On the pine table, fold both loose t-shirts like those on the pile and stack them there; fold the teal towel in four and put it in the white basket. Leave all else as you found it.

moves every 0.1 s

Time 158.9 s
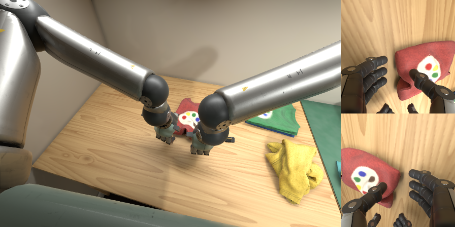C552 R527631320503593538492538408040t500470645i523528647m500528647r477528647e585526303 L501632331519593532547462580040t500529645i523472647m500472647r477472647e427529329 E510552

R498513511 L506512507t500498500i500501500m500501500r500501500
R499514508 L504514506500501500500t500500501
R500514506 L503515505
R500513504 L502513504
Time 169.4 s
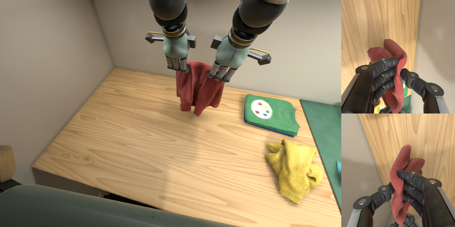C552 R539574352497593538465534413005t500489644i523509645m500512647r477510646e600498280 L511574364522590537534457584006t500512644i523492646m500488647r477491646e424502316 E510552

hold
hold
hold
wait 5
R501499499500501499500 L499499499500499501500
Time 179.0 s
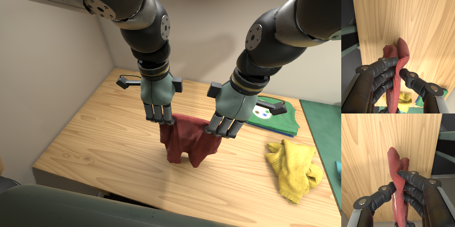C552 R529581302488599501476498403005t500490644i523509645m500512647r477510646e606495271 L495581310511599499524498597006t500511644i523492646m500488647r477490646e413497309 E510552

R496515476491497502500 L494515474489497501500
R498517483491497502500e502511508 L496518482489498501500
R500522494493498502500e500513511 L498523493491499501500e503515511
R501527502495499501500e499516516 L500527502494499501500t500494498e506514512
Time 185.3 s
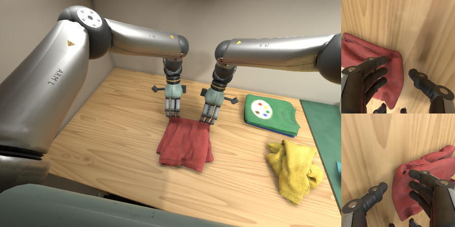C553 R540633350481593469480466408039t500471645i523528647m500528647r477528647e579532306 L504633357505593464519534592039t500529645i523472647m500472647r477472647e454533329 E510552

R503482501 L497481502
R501493499
hold
hold
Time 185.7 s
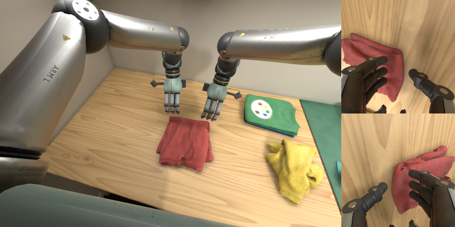C552 R541628351481593470480466408040t500471645i523528647m500528647r477528647e580529305 L504628359505593464519534592039t500529645i523472647m500472647r477472647e454530329 E510552

hold
R499499498
hold
L500499498
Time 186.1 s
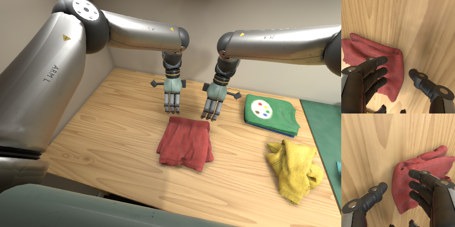C552 R541628351481593470480466408040t500471645i523528647m500528647r477528647e580529305 L504628359505593464519534592039t500529645i523472647m500472647r477472647e454530329 E510552

hold
hold
R500498496 L498498497501500499500
R502493487506500499500 L493493488506500498500
R503486477512500498500 L489486480512500497500
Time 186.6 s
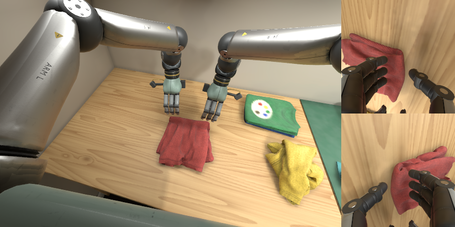C553 R541628349482594470480467408040t500471645i523528647m500528647r477528647e584527303 L503628358506594466520533593039t500529645i523472647m500472647r477472647e448528329 E510552

R502481472515500498500 L488482475515500497500
R502481472515500498500 L488481474515500496500
R502483473515500498500 L488482475515500496500
R502485476514499498500 L489485478514500496500
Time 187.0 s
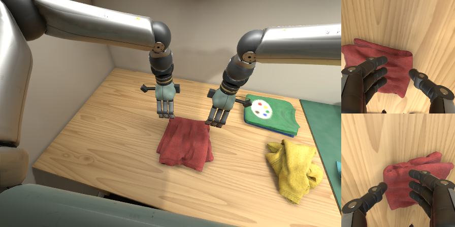C552 R543620339485599492479489403040t500471645i523528647m500528647r477528647e603520292 L498620348511599488520510597039t500529645i523472647m500472647r477472647e425521326 E510552

R501491485508499499500 L493491486508500497500e481492492
R500496494
hold
hold
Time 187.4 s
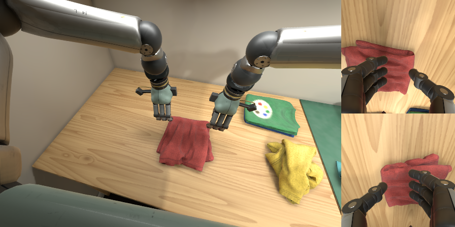C552 R543617334487599502480500402040t500471645i523528647m500528647r477528647e607518289 L496617344515599498520499598039t500529645i523472647m500472647r477472647e420518324 E510552

hold
hold
B495500500
B483499500
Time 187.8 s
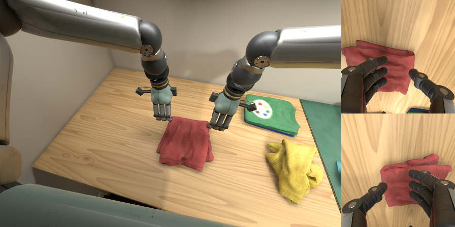C553 R543617334486599502480499402040t500471645i523528647m500528647r477528647e606518288 L496617344514599497520500598039t500529645i523472647m500472647r477472647e419518323 E510552

B470498500
B464498500
B468499500
B483500500
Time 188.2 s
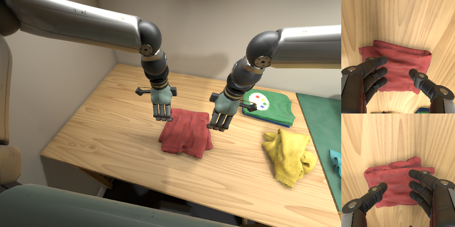C552 R543616334487599503480500402040t500471645i523528647m500528647r477528647e607518290 L496616344515599498520499598039t500529645i523472647m500472647r477472647e419518325 E510552

hold
hold
hold
hold
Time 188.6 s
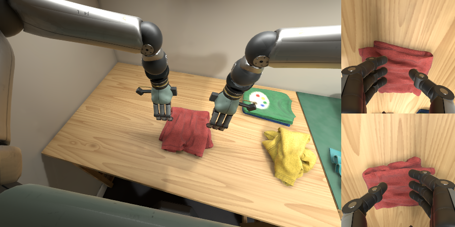C553 R543618335486599501480499402040t500471645i523528647m500528647r477528647e606518288 L496618344514599497520500598039t500529645i523472647m500472647r477472647e420519323 E510552

hold
hold
hold
hold
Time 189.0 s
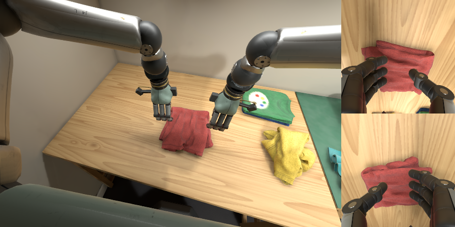C552 R543617334487599502480500402040t500471645i523528647m500528647r477528647e607518289 L496617344514599497520500598039t500529645i523472647m500472647r477472647e420518324 E510552

hold
R494502490504498499500t500501500r500499500 L499502489504503500500i500501500r500501500
R489505480508496497500i500499500m500499500 L499505478508505499500t500499500m500501500
R485506475510495497500t500504499i500498500 L499506472510506499500t500496499i500502499m500502499r500502499
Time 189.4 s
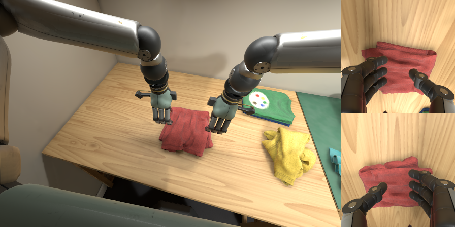C553 R540619330488599507483505402039t500471645i523528647m500528647r477528647e607518288 L496619339515599502524494597039t500529645i523472647m500472647r477472647e418518323 E510552

R483506473510495497500t500502500r500499500 L498506470511507500500t500499500i500502500m500502500r500501500
R482508471510494496500t500502500i500499500m500499500 L499508468511508500500t500498500m500501500r500501500
R481509470511494496500t500505499i500498500m500497500r500497500e479496512 L499509466512508499500t500495499i500503500m500502500r500503500
R481510469512493496500t500501500 L499510465513508499500t500498500i500502500m500502500r500502500
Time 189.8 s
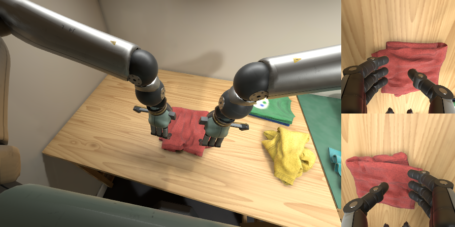C552 R534622321492598520491519402036t500473645i523526647m500527647r477527647e601517292 L496622328516597515533480592036t500527645i523474647m500474646r477474646e419518323 E510552

R483510471513493496500t500503500m500499500r500498500 L498510468513508499500t500498500e522499505
R488510479511495496500t500500501i500499500m500499500 L499510477511507499500i500501500
R493509487508496497500t500501500r500499500 L500509484508506500500t500499500e515517509
R495508491507496497500r500500501 L500509488507506500500t500496499i500503500m500502500r500503500e501551515
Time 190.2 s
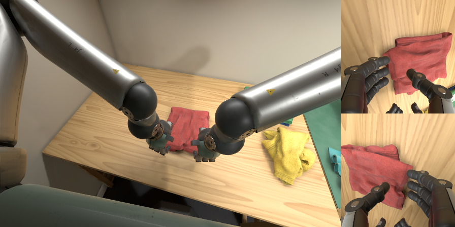C552 R527626311496593536501536407032t500475645i523525647m500525646r477525646e588517299 L495626317521593530542464583032t500525645i523476647m500476646r477475646e427521327 E510552

R496511494506497498500t500501500r500499500 L500511493506505499500t500499500i500501500m500500501r500500501e496555513
R496515496504498498500t500499500i500499500m500499500r500499500 L499515497505503499500t500497500i500502500m500502500r500502500e504529507
R499519498503498499500t500499500 L500518498504502500500t500501501i500499500m500501500e510514504
R501521499502499500500i500499500m500499500 L501521499r500501500e506516503
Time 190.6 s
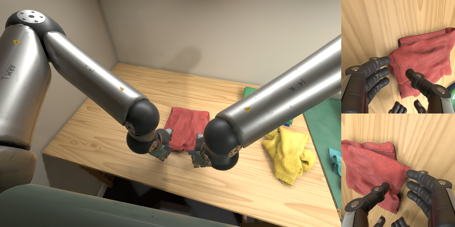C552 R526633309497590544507544410031t500475645i523524646m500524646r477524647e579522304 L495633315523590537547456576028t500523644i523478646m500477647r477477647e429536330 E510552

R502516499 L500517499i500499500
R500507499
Rt500501500 Lt500501500
L500499499
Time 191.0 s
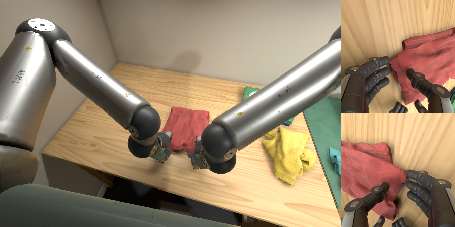C552 R526638309496590544507544411031t500475645i523523646m500523646r477524647e578526305 L495638315523590537547456576029t500524645i523477647m500477647r477477647e429539331 E510552

hold
hold
hold
L501499499
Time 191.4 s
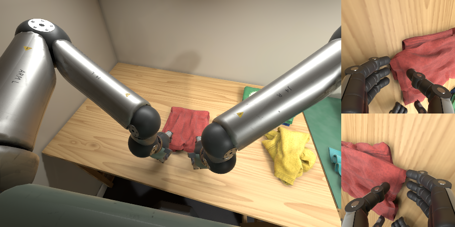C552 R526637309497590544507544410030t500476645i523523646m500523646r477524647e578526305 L495638315523590537547456576030t500525645i523477647m500477647r477477647e429540331 E510552

L502499499
hold
hold
R500500499 L500500499
R500502500 L500502500
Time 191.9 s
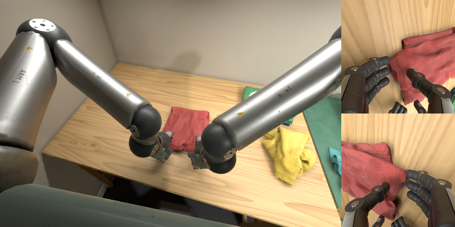C552 R526637309497590544507544410030t500476645i523523646m500523646r477524647e578526305 L495638315523590537547456576030t500525645i523477647m500477647r477477647e429540331 E510552

R500504502 L501504501
R500505502 L502504502
R500505502 L502504502
R499505502 L502505501
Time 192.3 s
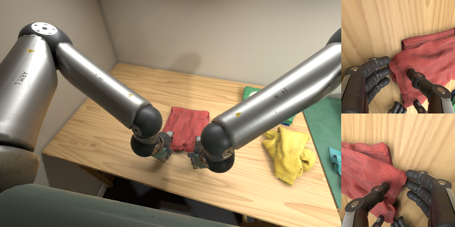C552 R526640310497590544507544410030t500476645i523523646m500523646r477524647e579528306 L496639316523590537547456576030t500525645i523477647m500477647r477477647e429542331 E510552

R499504502 L501505501
R500503501
hold
L501499499
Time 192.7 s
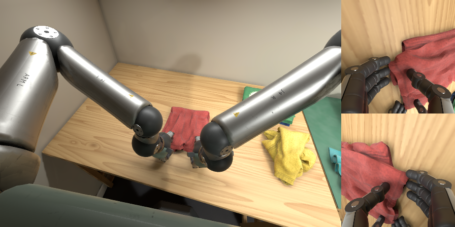C552 R526641311497590544507544410030t500476645i523523646m500523646r477523646e579530306 L496641317523590537547456576030t500525645i523477647m500477647r477477647e428543331 E510552

R500499499
hold
R500500499500500499500
R499500499 L501500499
R499500500 L501501499
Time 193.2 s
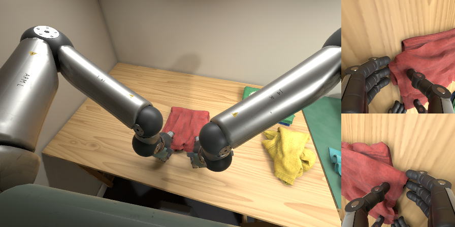C552 R526641311497590544507544410030t500476645i523523646m500523646r477523646e578530306 L496641317523590537547456576030t500525645i523477647m500477647r477477647e429543331 E510552

hold
R500501500 L501501500
Rt500501500i500499500m500499500r500499500 Lt500498500i500502500m500501500r500501500
R501502500t500503499 L500502500501499500500t500497499i500501500r500501500
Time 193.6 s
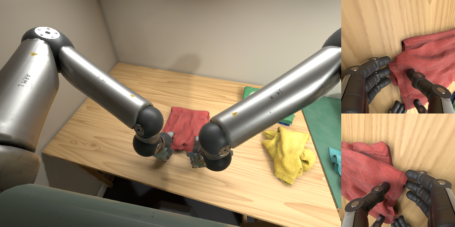C552 R526641312497590544507544410029t500476645i523523646m500523646r477522646e579530306 L497642317523590537547456576029t500524645i523477646m500478646r477478646e429544331 E510552

R501504500t500506498i500497499m500498499r500498499 L500503501t500493498i500503499m500503499r500503499
R501503501501500500500t500510497i500496499m500496499r500496499 L500502501501500500500t500490497i500504499m500504499r500505499
R500501502 L500501502m500504499
R500500501502500500500i500498500 L500500501501500499500t500493498i500503500
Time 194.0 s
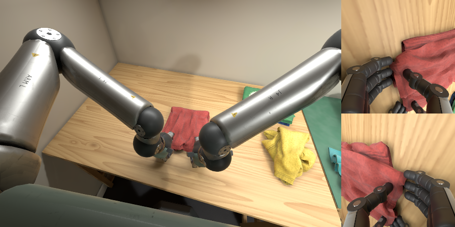C552 R526642312497590544507544411018t500483643i523519645m500518645r477518645e579531306 L497642318523589538547455576017t500516643i523481645m500482645r477483645e429544331 E510552

R500500501t500504499i500498500m500498500r500498500 L501500500i500503500m500503500r500503500
Rt500503499i500498500m500498500r500498500 L501500500501500500500t500496499i500503500m500503500
R500500501501500501500t500503500i500498500m500498500r500498500 L502500501502500500500m500503500r500503500
R500500501502500501500t500503500i500498500m500498500r500498500 L502500501t500497500i500502500
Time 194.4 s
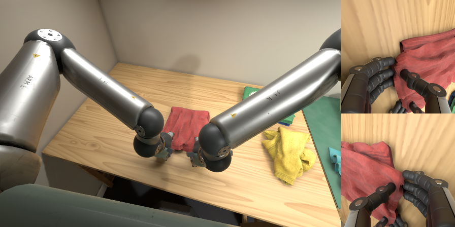C552 R526642313497589546507546411012t500487642i523516645m500516645r477516645e579531306 L497643318524589540546454575010t500512642i523484645m500485645r477486645e429545331 E510552

R500500501i500498500m500498500r500498500 L501501500501500499500i500502500m500502500r500502500
R499501501501500500500t500502500i500498500m500498500r500498500 L501501501501500499500t500497500i500502500m500502500r500502500
R499501501t500502500i500498500m500498500r500498500 L501501501i500502500m500502500r500502500
R500502501501500500500t500502499i500498500m500498500r500498500 L502501501501500499500t500497500i500502500m500502500r500502500
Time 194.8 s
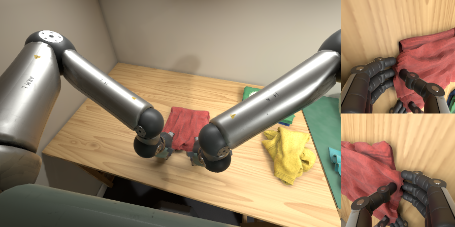C552 R526643313497588547507547412008t500489642i523514645m500514645r477514645e578532307 L497643319525588541546452575006t500510642i523487645m500487645r477488645e429546331 E510552

Rt500502499i500498500m500498500r500498500 Li500502500m500502500
R500501500501500500500t500503499 L501501500501500499500t500497499i500502500m500502500r500502500
R500501500502500500500t500502500 Lt500497499m500503500
Rt500502500m500499501 L500501499501500500500i500502500
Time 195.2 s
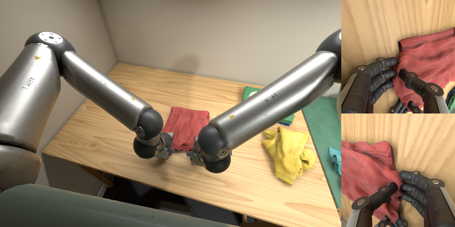C552 R526643314496587549507549413004t500491642i523512645m500512644r477512645e578532307 L498643319526587542546451574003t500509642i523489645m500489645r477490645e428546331 E510552

R500502499501500500500t500502500i500499501r500499501 Lt500496499r500501500
Ri500499500m500499500 L500501499501500500500r500501500
R500501499t500503499m500499500r500499500 Lm500502500r500501500
Ri500499500m500499500r500499500 Li500501500r500502500
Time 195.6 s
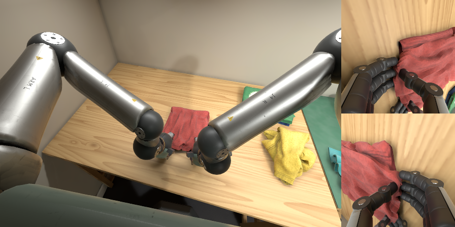C552 R526643314496587549507549413002t500491642i523510645m500511645r477510645e577533307 L498643319526587543546450574002t500509643i523490645m500490645r477491645e429546332 E510552

Lm500503500
Rt500503499
Lt500495499i500501500
Rr500499500 Li500502500
Lt500495498
Lt500494498m500504500r500501500
Ri500499500m500498500 Lr500502500
Rt500504499 Lm500504499
Li500502500
R501500500500501500500 L501500500500499499500t500493497i500502499
R501495502499504501500r500499500 L500495502499495499500
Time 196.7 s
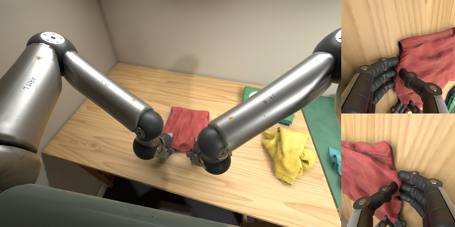C552 R526643314497587549506549413002t500491642i523509645m500511645r477510645e577532307 L498643319526587543545450574002t500509643i523492646m500489646r477494645e429546332 E510552

R502489504499506502500i500499500 L500490505498492498500m500505499
R503486504498508503500t500504499r500498500 L501486506497490498500
R502485504498509503500 L501485505496488498500e507477499
R502483506498510503500i500499500m500496500 L501483506497487498500i500501500r500501500e511469498
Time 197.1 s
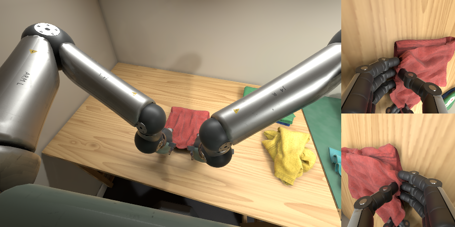C552 R527638316499588547494547412002t500492642i523509645m500512646r477508645e580528305 L498638322522588542532453582002t500508643i523493645m500488647r477494645e431540331 E510552

R502483507498510503500t500504499i500498500r500499500 L500482507497487498500e505474497
R503483507497508503500m500495499r500499500 L500482508496490499500
R503482508497504502500r500498500 L501482510496494499500
R503482510498502502500t500505498m500494498 L501482511497497500500m500507498
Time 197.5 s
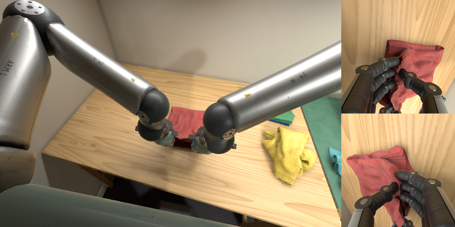C552 R528630319500590543482543411001t500493643i523507645m500512647r477507645e585522302 L498631326518590540518457588002t500508643i523493645m500488647r477495645e430531329 E510552

R504482511498501501500i500498500 L501482511497499500500
R504482511497500501500 L501482512497500500500
R504483511497499501500r500499499 L501483512497501500500
R504484511498500501500t500505498 L501484512498500500500
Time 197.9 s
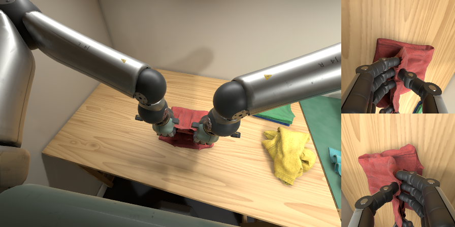C552 R530624324499592540481539410001t500493643i523506645m500512647r477506645e593518297 L498624331518591536518461590002t500508643i523493645m500489647r477495645e423527327 E510552

R504484511498500501500 L502484511498500500500
R503485510498500501500e508491492 L501485510498500500500
R503486509498500501500 L501486509498500500500
R503487508498500500500 L501487508498500500500i500502500
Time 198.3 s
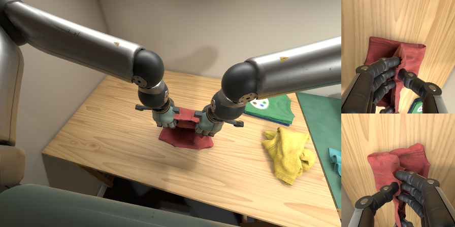C552 R531617329497593537481536409001t500493643i523506645m500512647r477506644e597514293 L499617336518593533518464591002t500508643i523493645m500489647r477495645e420524326 E510552

R503489507 L501489507498500500500
R502493504499500500500 L501493505t500494498
L500497501r500501499
Li500501499
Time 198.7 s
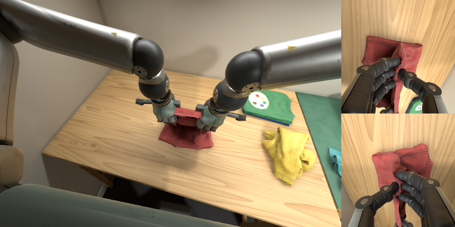C552 R532614331497594535481534408001t500493643i523506645m500512647r477506644e598513292 L499614338518593531519466592002t500508643i523494646m500488647r477495645e419523325 E510552

Lt500493497
Lr500501500
hold
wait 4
B507500500
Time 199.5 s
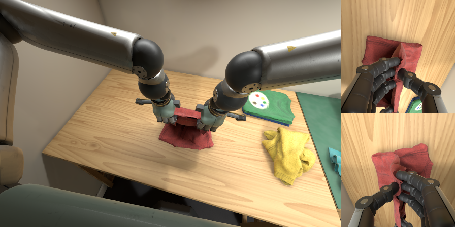C552 R532614331497594535481534408001t500493643i523506645m500512647r477506644e598513292 L499614338518593531519466592002t500508643i523494645m500488647r477496645e418523325 E510552

B519501500
B529502500
B532502500
B527501500
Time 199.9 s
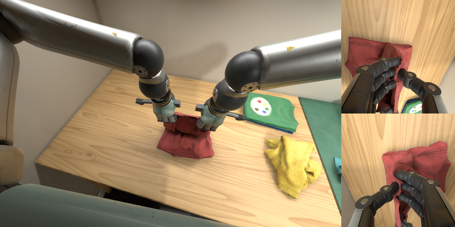C553 R532615332497594535481534408001t500493643i523506645m500512647r477506644e598513290 L499615339518594531519466592002t500508643i523494645m500488647r477496645e418523322 E510552

B515501500
hold
hold
hold
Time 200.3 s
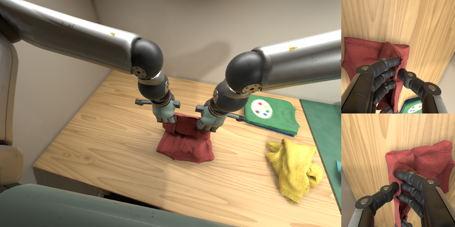C552 R532613331497593536481535408001t500493643i523506645m500512647r477506644e598513293 L499613338518593532519465592002t500508643i523494645m500488647r477496645e419522326 E510552

hold
hold
hold
hold
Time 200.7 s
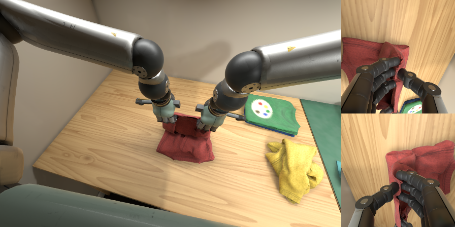C553 R532614331497594535481534408001t500493643i523506645m500512647r477506644e598513291 L499614338518593531519466592002t500508643i523494645m500488647r477496645e418523324 E510552

hold
hold
hold
hold
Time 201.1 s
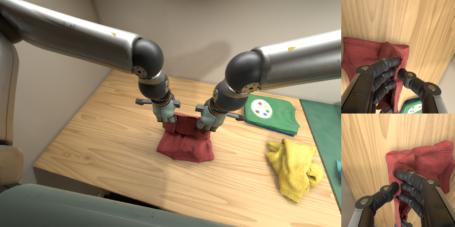C552 R532614331497594535481534408001t500493643i523506645m500512647r477506644e598513292 L499614338518593531519466592002t500508643i523494645m500488647r477496645e418523325 E510552

hold
hold
R502496506 L501496506
R503493515500500501500 L503492514
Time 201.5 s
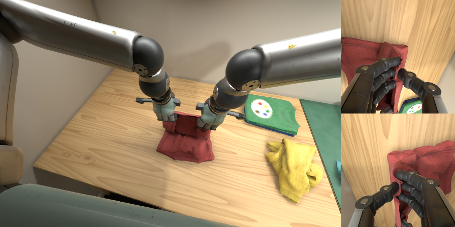C552 R533613334497594535481534408001t500493643i523506645m500512647r477506644e598513292 L500613341518593531519466592002t500508643i523493645m500488647r477496645e418523325 E510552

R504491518 L504491518500500499500
R505491518 L504491518
R505490519501499501500 L503490518
R504489519 L503489519500501499500
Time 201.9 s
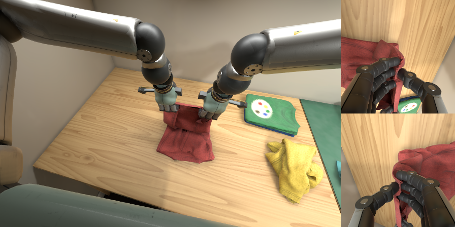C552 R535609342495593536481534408001t500493643i523506645m500512647r477506644e600513290 L501609349519593531519466592002t500508643i523493645m500488647r477496645e418522324 E510552

R505490519 L503490520
R504491521500500501500 L503491521
R505492522e500499500 L504492521
R506493522501500501500e498500501 L505493522500500499500
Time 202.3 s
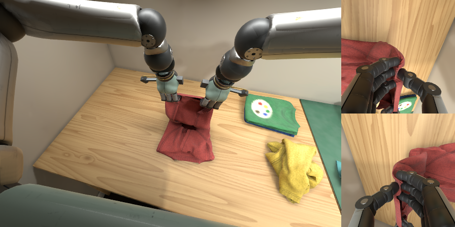C552 R537606352494593535481534408001t500493643i523506645m500512647r477506644e601513290 L503606359520593531519466592002t500508643i523493645m500488647r477496645e418522324 E510552

R505496523502500501500e498503503 L505496523501500499500
R505499524502500500500 L504499524502501499500
R505502525503500500500 L505502525503501499500
R505505526504500500500 L505505526504500499500e510504504
